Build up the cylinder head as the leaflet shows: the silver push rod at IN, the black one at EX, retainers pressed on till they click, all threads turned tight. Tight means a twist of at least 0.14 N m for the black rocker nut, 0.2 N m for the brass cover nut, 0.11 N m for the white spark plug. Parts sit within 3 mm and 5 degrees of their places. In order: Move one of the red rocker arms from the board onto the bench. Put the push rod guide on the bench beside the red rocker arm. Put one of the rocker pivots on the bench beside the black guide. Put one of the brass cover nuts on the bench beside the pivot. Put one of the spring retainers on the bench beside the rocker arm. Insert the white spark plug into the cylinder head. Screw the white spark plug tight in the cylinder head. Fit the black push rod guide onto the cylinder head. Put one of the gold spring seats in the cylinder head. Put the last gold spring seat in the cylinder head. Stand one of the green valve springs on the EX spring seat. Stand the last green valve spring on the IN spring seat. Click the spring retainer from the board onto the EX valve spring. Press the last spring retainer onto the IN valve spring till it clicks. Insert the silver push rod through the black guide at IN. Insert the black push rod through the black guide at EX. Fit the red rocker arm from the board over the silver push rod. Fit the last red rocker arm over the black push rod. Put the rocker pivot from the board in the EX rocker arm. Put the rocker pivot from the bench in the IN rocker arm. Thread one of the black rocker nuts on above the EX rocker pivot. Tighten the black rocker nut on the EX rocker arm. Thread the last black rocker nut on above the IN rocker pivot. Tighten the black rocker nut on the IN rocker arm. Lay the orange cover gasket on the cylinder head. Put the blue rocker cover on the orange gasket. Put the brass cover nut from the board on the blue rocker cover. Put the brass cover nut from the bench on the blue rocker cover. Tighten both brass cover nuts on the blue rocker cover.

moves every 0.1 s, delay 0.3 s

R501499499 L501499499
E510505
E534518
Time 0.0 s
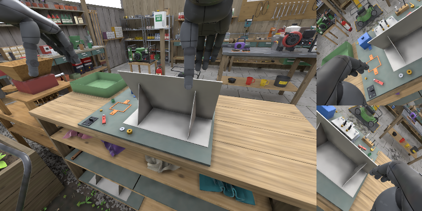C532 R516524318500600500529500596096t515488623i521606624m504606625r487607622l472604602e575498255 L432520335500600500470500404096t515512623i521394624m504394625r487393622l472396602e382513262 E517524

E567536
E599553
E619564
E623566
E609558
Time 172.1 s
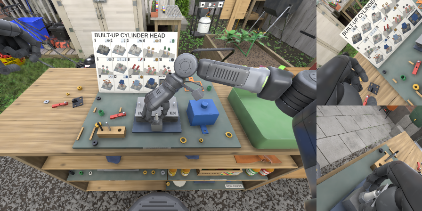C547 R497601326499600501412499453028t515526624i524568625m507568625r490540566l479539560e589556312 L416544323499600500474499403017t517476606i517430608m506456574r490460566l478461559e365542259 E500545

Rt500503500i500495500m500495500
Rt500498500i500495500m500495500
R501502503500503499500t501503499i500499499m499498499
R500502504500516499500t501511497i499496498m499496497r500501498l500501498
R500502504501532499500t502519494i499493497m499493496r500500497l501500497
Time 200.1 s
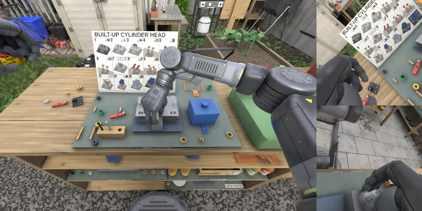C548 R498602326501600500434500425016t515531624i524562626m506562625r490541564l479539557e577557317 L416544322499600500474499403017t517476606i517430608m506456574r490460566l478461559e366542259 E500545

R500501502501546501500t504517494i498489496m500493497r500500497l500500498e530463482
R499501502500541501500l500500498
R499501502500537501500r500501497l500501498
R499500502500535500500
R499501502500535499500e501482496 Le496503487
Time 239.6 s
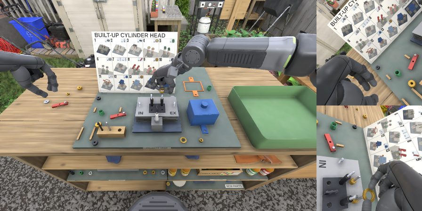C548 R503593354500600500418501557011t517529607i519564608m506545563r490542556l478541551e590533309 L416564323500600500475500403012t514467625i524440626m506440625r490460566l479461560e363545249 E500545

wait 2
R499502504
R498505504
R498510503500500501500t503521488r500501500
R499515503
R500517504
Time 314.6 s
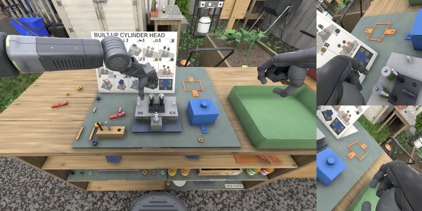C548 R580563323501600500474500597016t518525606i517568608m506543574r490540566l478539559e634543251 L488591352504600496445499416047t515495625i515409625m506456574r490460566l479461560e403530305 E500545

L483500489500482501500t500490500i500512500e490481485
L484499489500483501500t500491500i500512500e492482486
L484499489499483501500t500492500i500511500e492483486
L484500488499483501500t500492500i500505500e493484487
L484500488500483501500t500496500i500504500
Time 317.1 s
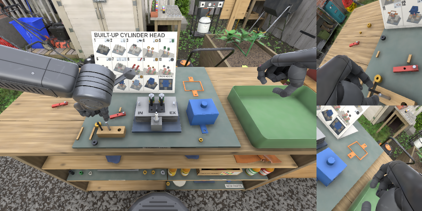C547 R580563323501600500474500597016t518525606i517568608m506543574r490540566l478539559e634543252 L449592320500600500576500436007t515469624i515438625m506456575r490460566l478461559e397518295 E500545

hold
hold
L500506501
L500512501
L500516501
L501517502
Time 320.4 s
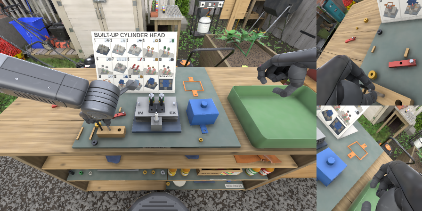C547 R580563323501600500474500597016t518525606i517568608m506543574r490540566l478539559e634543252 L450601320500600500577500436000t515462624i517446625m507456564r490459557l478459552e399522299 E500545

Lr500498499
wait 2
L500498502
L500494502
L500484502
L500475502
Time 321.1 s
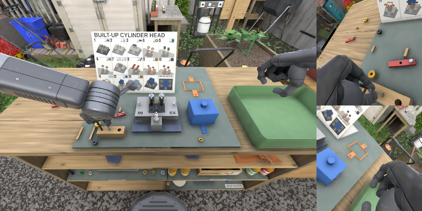C548 R580563323501600500474500597016t518525606i517568608m506543574r490540566l478539559e634543252 L450601320500600500577500436000t515462624i517446625m507455563r490457556l478459551e399522299 E500545

L502468503e497474481
L506466504e501473483
L517470509e513474492
L529478516e525477502
L540487522e538481511
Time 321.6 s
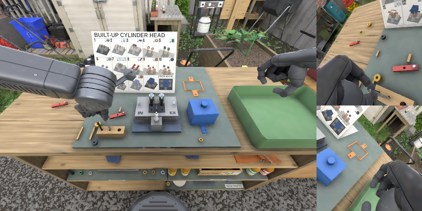C548 R580563323501600500474500597016t518525606i517568608m506543574r490540566l478539559e634543252 L450588320500600500577501436000t515462624i517445625m507455563r490457556l478459551e398515294 E500545

L549492525e546484514
L553495526e550487514
L553497526e551491512
L548499524500500499500e546493508
L540504520e539496505
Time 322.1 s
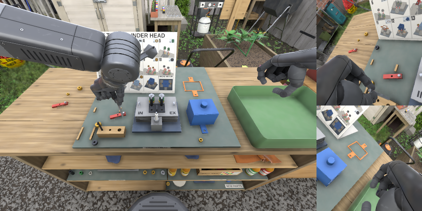C547 R580563324501600500474500597016t518525606i517568608m506543574r490540566l478539559e634543252 L467579328499600500577501436000t515462624i517445625m507455563r490457556l478459551e413511301 E500545

L528509515
L516513510
L507512506
L502509503
L500505502
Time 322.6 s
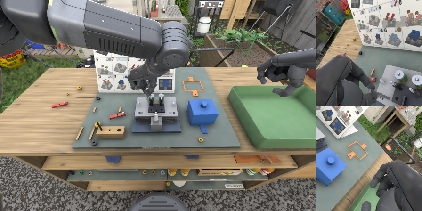C547 R580563323500600500474500597016t518525606i517568608m506543574r490540566l478539559e634543252 L490580339499600500577500436000t515462624i517445625m507455563r490457556l478459551e436514309 E500545

L499503502500499499500
hold
L500501502
hold
hold
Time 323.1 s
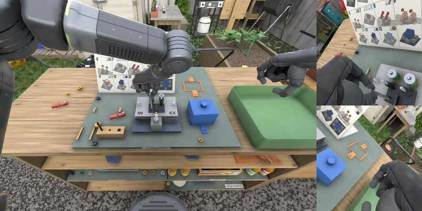C547 R580563323501600500474500597016t518525606i517568608m506543574r490540566l478539559e634543252 L491583340500600500577500436000t515462624i517445625m507455563r490457556l478459551e437515309 E500545

L501502502501500501500
L501503502502500503500
L501505501502500504500
L501507501501500503500
L501509502
L501509502
L501508502t504484494
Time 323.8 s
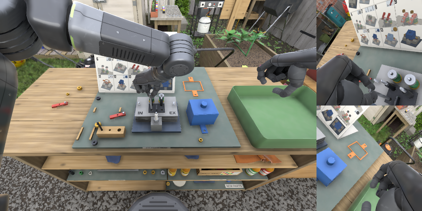C547 R580563323501600500474500597016t518525606i517568608m506543574r490540566l478539559e634543252 L491584340496600503577505437000t515462624i517445625m507455563r490457556l478459551e440515310 E500545

L500506502
hold
hold
hold
L500505502
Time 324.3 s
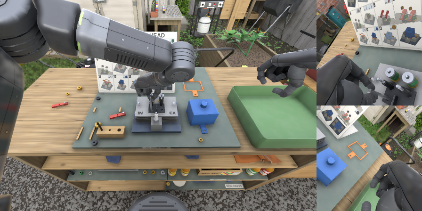C547 R580563323501600500474500597016t518525606i517568608m506543574r490540566l478539559e634543252 L491587340495600503577505437000t516462624i517445625m507455563r490457556l478459551e441517310 E500545

L500510502
L501515501
L501517501
L501516502
L500514502
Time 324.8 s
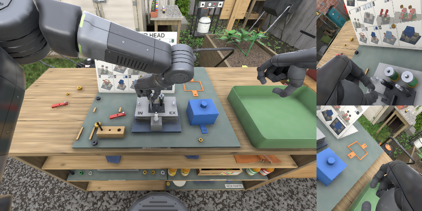C547 R580563323501600500474500597016t518525606i517568608m506543574r490540566l478539559e634543252 L491589340495600503577505437000t516462624i517445625m507455563r490457556l478459551e441517311 E500545

L500510502
L500507501500500500500e504490495
Lt502485494
Lt501488496i502512495
Lt500496499i500504499
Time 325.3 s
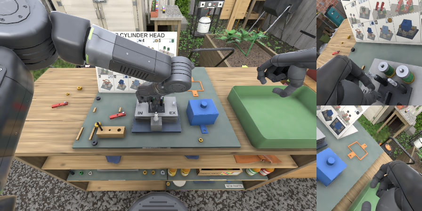C547 R580563323501600500474500597016t518525606i517568608m506543574r490540566l478539559e634543252 L491596340495600503577505436000t516462624i517445625m507455563r490457556l478459551e442521312 E500545

Lt500501500i500499500
Li500499500
Lt500502500i500499500
Lt501502500i500498500
Lt501503500i500497500
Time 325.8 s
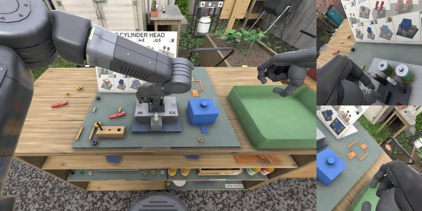C548 R580563323500600500474500597016t518525606i517568608m506543574r490540566l478539559e634543252 L491596339495600503577506436000t516463624i516444626m507455563r490457556l478459551e443520312 E500545

Lt500502500m500500501r500501501l500500501
Li499497500m500501505r500502504
Lt499501500m500501504r500501503l501502505
Lm500501507r500501506l501501503
Lt499501500l501502504
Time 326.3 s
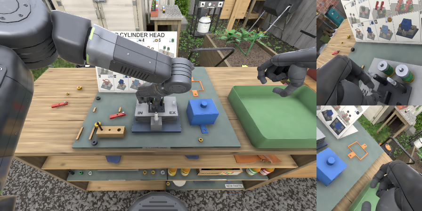C548 R580563323501600500474500597016t518525606i517568608m506543574r490540566l478539559e634543252 L491596339495600503577506436003t517466624i517441626m507455563r490457556l478459551e443520312 E500545

Lm500499504r500500502l501502503
Lm500500502r500500502
Lm499500502r500500502l500500502
hold
L500499502m500500502r500500502
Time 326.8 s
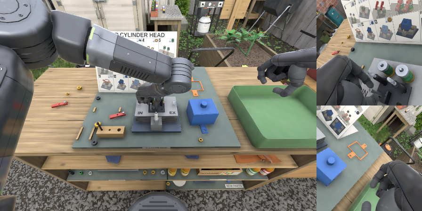C548 R580563323501600500474500597016t518525606i517568608m506543574r490540566l478539559e634543252 L491596339495600503577506436004t515467624i516439626m507456572r490459563l479462558e442520312 E500545

L500494502l500499501
L500485502r500501501
L498478501t500502500i500498500
L489477498499498500500
L479481493499496499500
L466490489500493499500e470478485
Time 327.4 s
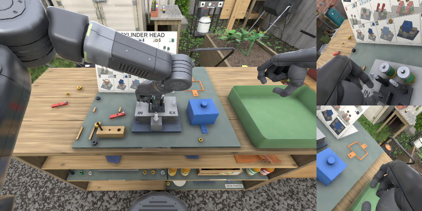C548 R580563323500600500474500597016t518525606i517568608m506543574r490540566l478539559e634543252 L491591339495600503577506437004t515467624i516439626m507456574r490460566l478461559e441517311 E500545

L455498485499491498500e462481483
L449504482499490498500
L446506481499489498500
L446506480499489499500
L447507481498489499500
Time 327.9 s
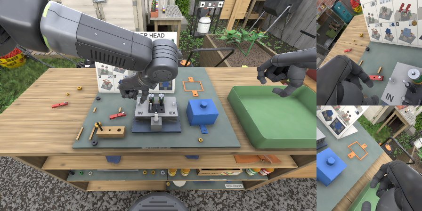C547 R580563323500600500474500597016t518525606i517568608m506543574r490540566l478539559e634543252 L477585334496600502583504444007t515469624i516437625m507456574r490460566l478461560e428513307 E500545

L453509483498490499500e456495473
L461512487499492499500
L473515491499495499500
L484516496499497499500
L494513500
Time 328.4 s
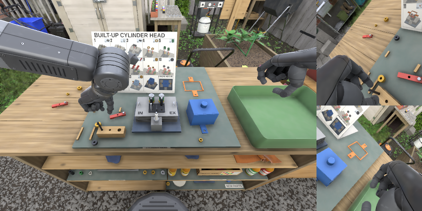C547 R580563323501600500474500597016t518525606i517568608m506543574r490540566l478539559e634543252 L448588322499600500592501462007t515469624i516437626m507456574r490460566l478461560e401515296 E500545

L498509501
L500506502
L500503502
hold
hold
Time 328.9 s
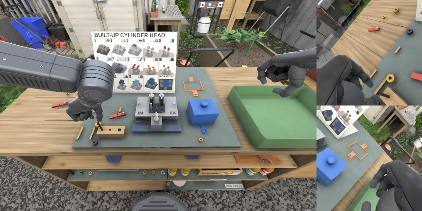C547 R580563324500600500474500597016t518525606i517568608m506543574r490540566l478539559e634543252 L442594320500600500594500465007t515469624i516437626m507456574r490460566l478461560e397518295 E500545

L499506502
L499511502
L500515502500499500500
L500516502
L500515502
L500510502
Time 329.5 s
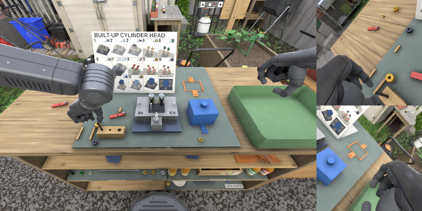C547 R580563323501600500474500597016t518525606i517568608m506543574r490540566l478539559e634543252 L442596320500600500594500466007t515469624i516437626m507456574r490460566l478461560e398520297 E500545

L500506502
hold
hold
Lt500498500i500503500
Lt500496500i500505500
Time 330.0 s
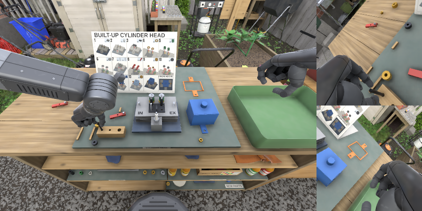C547 R580563323501600500474500597016t518525606i517568608m506543574r490540566l478539559e634543252 L442601320500600500594500466007t515469624i516437626m507456574r490460566l478461560e398522298 E500545

Lt500496500i500505500
Lt500496500i501505500
Lt500496500i501505500
Li501506500
Lt499500500i500503500
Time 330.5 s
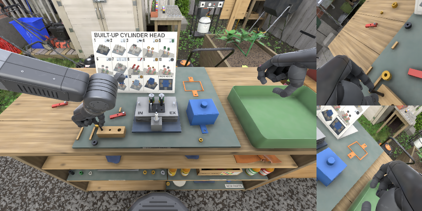C547 R580563323501600500474500597016t518525606i517568608m506543574r490540566l478539559e634543252 L442601320500600500594500466001t515466624i516442626m507456574r490460566l478461560e398522298 E500545

Lt500494498i501507497m500500499r500500499l501500499
Lt501487495i502513494m500500497r500500497l501500497
Lt503481493i503514493
Lt502484494i502511494m500500497r500500497l501500497
L500500502t502492498i500507497m500500497r500500497
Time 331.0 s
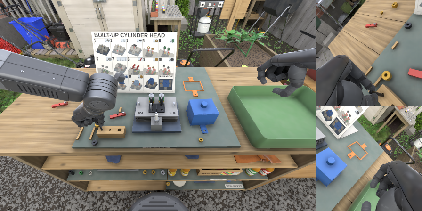C547 R580563323501600500474500597016t518525606i517568608m506543574r490540566l478539559e634543252 L442601320500600500594500466000t515465625i517448626m507456573r490460565l479461559e398522299 E500545

Lt502495499i499506498m500500497l500500498
Lm500500497r500500497l500500498
Lm500500497l500500498
Lm500500497r500499498l500499498
hold
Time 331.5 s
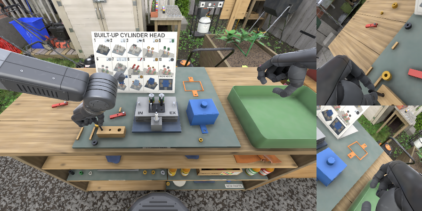C547 R580563323501600500474500597016t518525606i517568608m506543574r490540566l478539559e634543252 L442601320500600500594500466000t515463624i516445626m507456568r490460560l479461555e398522298 E500545

L500501502m500499498r500499499l500499499
L500498502
L500493502r499499499l500499499
L499484501
L500475501e495478482
L503468503500501500500r500499499e496473480
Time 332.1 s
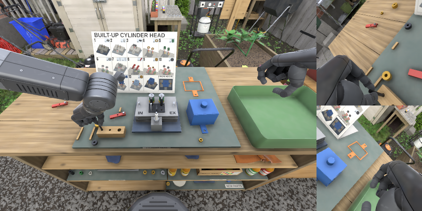C547 R580563323501600500474500597016t518525606i517568608m506543574r490540566l478539559e634543252 L442600320500600500594500466000t515463624i516446626m507455564r490459558l478459552e398521298 E500545

L507465505
L518469508499503500500
L531475512499505499500e525470495
L544483517500507499500e539467500
L553487519500509500500e546474505
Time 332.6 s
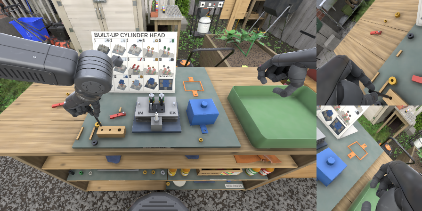C547 R580563323501600500474500597016t518525606i517568608m506543574r490540566l478539559e634543252 L443586321500600500594500465000t515463624i516446626m507455564r490458557l478458552e398514293 E500545

L557490520500510500500t501493498i501508497m500500499e546482507
L556490521500509499500t502491497i502509496r500499499e545487506
L556490521500509499500t502489496i502511495l500500499e545489504
L556491520500509499500t502487495i502512495m500500499e545491503
L554493519500509499500t502486495i502514494e543492500
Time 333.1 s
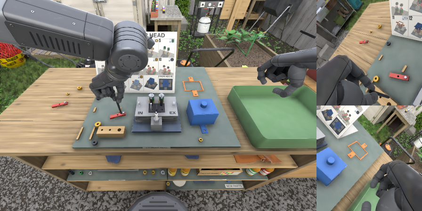C547 R580563324500600500474500597016t518525606i517568608m506543574r490540566l478539559e634543252 L469575329499600500588501452000t515463624i516446625m507455564r490458557l478458552e423505300 E500545

L549497517500509499500t502485495i503516494
L539508514500507499500
L525518510501504499500
L512525507t501488496i501513495
L504525504500501499500t501493498i500508497
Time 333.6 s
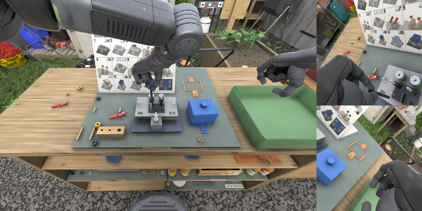C547 R580563323501600500474500597016t518525606i517568608m506543574r490540566l478539559e634543252 L497572338499600500579500438000t515462624i517446625m507455563r490457556l478458551e445508305 E500545

L500519502t501495498i500507497
L500512502500500499500t502495498
Lt502494498m500500501
Li501506498l501500501
hold
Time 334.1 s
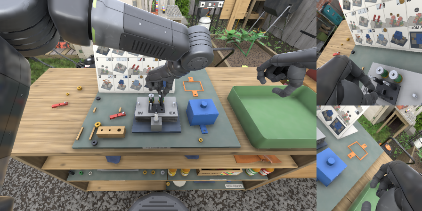C547 R580563323501600500474500597016t518525606i517568608m506543574r490540566l478539559e634543252 L502582340500600500577500436000t515463624i516446625m507455563r490457556l478458551e449513308 E500545

hold
L501503502499500501500
L501504502e503495497
L501507502498500502500e502499499
L501508503e501501500
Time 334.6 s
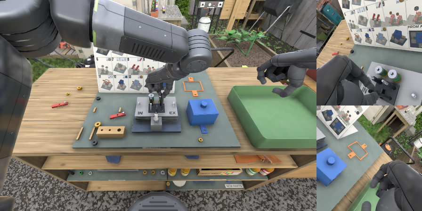C547 R580563323501600500474500597016t518525606i517568608m506543574r490540566l478539559e634543252 L502583340500600500577500436000t516463624i516446625m507455564r490457556l478458551e449513308 E500545

L501509503e500502501
L500508502e499501501
L500507502e500496498
L500506501
hold
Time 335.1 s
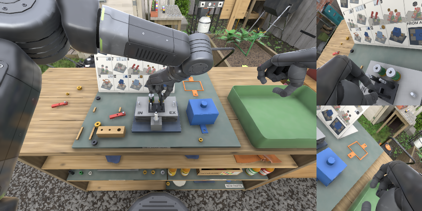C548 R580563323500600500474500597016t518525606i517568608m506543574r490540566l478539559e634543252 L502585340498600498577501436000t516463624i516446625m507455564r490457556l478458551e449518311 E500545

hold
hold
L501505502
L501510502e501500500
L501515502
L500517502
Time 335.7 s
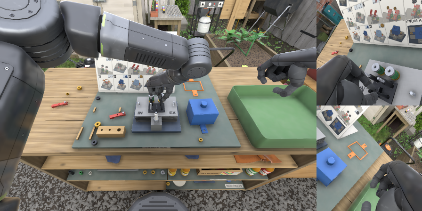C548 R580563323500600500474500597016t518525606i517568608m506543574r490540566l478539559e634543252 L502587340498600498577501436000t516463624i516446625m507455564r490457556l478458551e449520312 E500545

L500516502
L500514502e501502501
L501510502e501500500
L500506502e501495498
Le500492497
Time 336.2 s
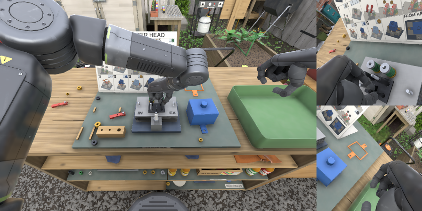C548 R580563323501600500474500597016t518525606i517568608m506543574r490540566l478539559e634543252 L502594340498600498577501436000t516463624i516446625m507455564r490457556l478458551e449525314 E500545

L500502501t501495499i501505499
Lt500498500i500502500
Lt500501500i500500499
Lt500502500i500499500
Lt500502500i500498500
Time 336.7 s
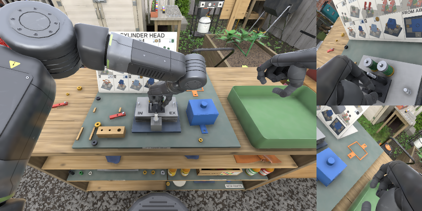C547 R580563323501600500474500597016t518525606i517568608m506543574r490540566l478539559e634543252 L502596340498600498577501436000t516463624i516445626m507455564r490457556l478458551e449527315 E500545

Lt500502500i499497500
Lt500502500i499497500r500500501
Li499496500m500502504r500500503l500502504
Lm500501503r500500504l500501503
Lm500501507r500502506l501502504
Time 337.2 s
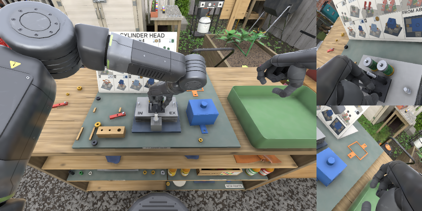C547 R580563323501600500474500597016t518525606i517568608m506543574r490540566l478539559e634543252 L502597340498600498577501436002t515466624i516443626m507455564r490457556l478458551e449527315 E500545

Lr500501504l501502503
Lt500501500i500499500m499499504l501502503
Lm499500502r500500502l500500502
Lm500500502
Lm500500502l500499501
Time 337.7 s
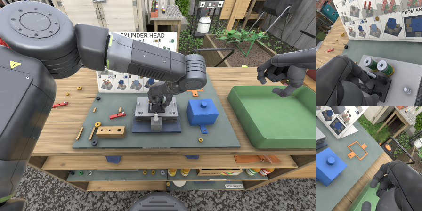C547 R580563323500600500474500597016t518525606i517568608m506543574r490540566l478539559e634543252 L502596340498600498577501436004t515467624i515439626m507457571r490458563l479462557e449527315 E500545

L500501502m500500502r500501501l500500501
L500498502l500500501
L501493502r500501501
L501484502
L500475502r500500501
L498468502
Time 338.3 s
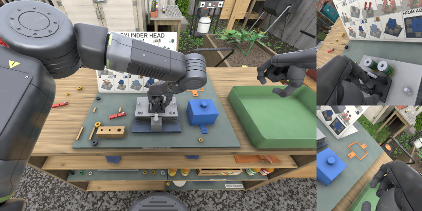C547 R580563323501600500474500597016t518525606i517568608m506543574r490540566l478539559e634543252 L502595340498600498577501436005t515468624i516439626m506456574r490459565l478461559e449526314 E500545

L494468503499502500500t500503501i500497500
L485479503499505500500t500504501i500496500
L473495503500508500500t500504500
L460511504500512499500i499498500e454488491
L451523505500514499500
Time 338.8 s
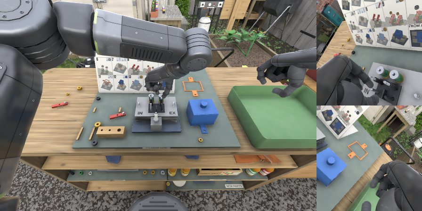C547 R580563323500600500474500597016t518525606i517568608m506543574r490540566l478539559e634543252 L499580340497600498575501434008t515470625i516437626m506456575r490460566l479461559e443520312 E500545

L448529505500515499500
L447530505500516498500i500499500
L447529504500516498500e437508477
L448529504500516499500e440509472
L453530504500515499500e445512470
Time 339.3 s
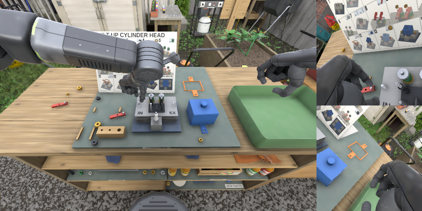C548 R580563323500600500474500597016t518525606i517568608m506543574r490540566l478539559e634543251 L474591342499600499556500417011t515472624i515435626m506456575r490460566l479461559e414523308 E500545

L460530504500512499500e453514471
L472528503500508500500e467511478
L483524503500505500500e480507485
L492517503
L497511502
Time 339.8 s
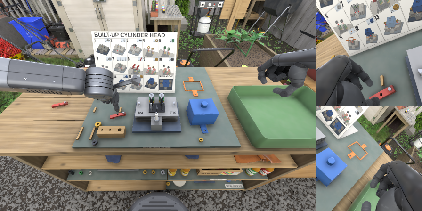C548 R580563323501600500474500597016t518525606i517568608m506543574r490540566l478539559e635543252 L453604343500600500535500406012t515472624i515435626m506456575r490460566l479461559e393531298 E500545

L499506502
hold
hold
hold
Lt500501500i500498500
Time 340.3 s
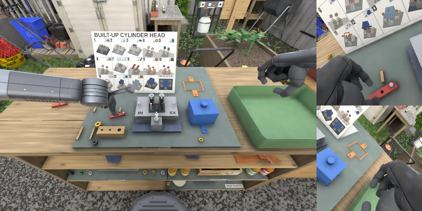C548 R580563323500600500474500597016t518525606i517568608m506543574r490540566l478539559e634543251 L450610343500600500532500405012t515472624i515435626m506456575r490460566l479461559e389535297 E500545

Lt500509502i500488502m499499511
Lt500523502i501475502m499491531
Lt500533499i504468499m498463546
Lt500530497i507475497m501441537
Li506484497m501455518
Li504493498m502471502
Lm501489499
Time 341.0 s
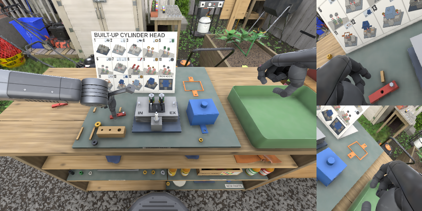C548 R580563323501600500474500597016t518525606i517568608m506543574r490540566l478539559e634543251 L450610343500600500532500405064t515499626i518405627m505435617r490460566l479461559e389535297 E500545

hold
Li501497499
Lt500495501i501504500m500506500
Lt500490501i501510500m500512500
Lt500487501m500512500
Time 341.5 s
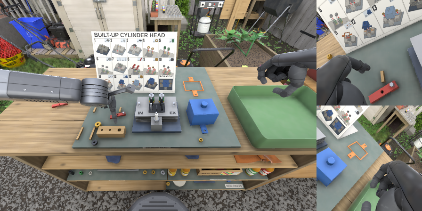C548 R580563323501600500474500597016t518525606i517568608m506543574r490540566l478539559e634543251 L450610343500600500532500405096t515512623i523397625m506394625r490460566l479461559e389535297 E500545

Lt500487500i500506498m500512500
Lt500488500i500507499m500512500
Lt500488500i500512500m500512500
Lt500487500i500513500m500512500
Lt500489500i500512500m500512500
